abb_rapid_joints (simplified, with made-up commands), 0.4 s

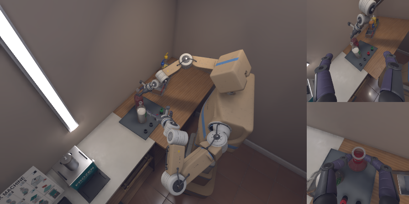R joints 92 3 -120 60 -43 -22 -122, 643 -123 246, 69 1 -72, 1 -100 0, 27, tips 0 -22 146, 0 22 146. L joints 72 61 -30 141 -71 4 -168, 369 162 487, 48 -70 -53, -87 -43 -23, 126, tips 0 75 146, 0 -74 147. Torso joints 681. Base. Camera 196 755 1397, 20 -57 -80, -94 -34 0
T_ROB_R: MoveAbsJ [92.3,3.0,-119.6,60.0,-42.5,-22.0,-121.9], v10, fine, tool0;
T_ROB_R: g_MoveTo 27.2;
T_ROB_R: Set_thumb [0.0,-22.2,145.7];
T_ROB_R: Set_index [0.0,21.6,146.5];
T_ROB_L: MoveAbsJ [71.8,60.5,-30.3,141.4,-71.2,4.3,-167.9], v10, fine, tool0;
T_ROB_L: g_MoveTo 126.1;
T_ROB_L: Set_thumb [0.0,74.6,146.0];
T_ROB_L: Set_index [0.0,-74.1,146.5];
Set_torso [681.1];
Set_base [0.0,0.0,0.0];

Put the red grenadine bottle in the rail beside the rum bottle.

T_ROB_R: g_MoveTo 7.0;
T_ROB_R: Set_thumb [0.0,-4.1,139.4];
T_ROB_R: Set_index [0.0,-5.3,135.0];
T_ROB_L: MoveAbsJ [71.7,60.6,-30.2,141.3,-71.2,4.4,-168.1], v10, fine, tool0;
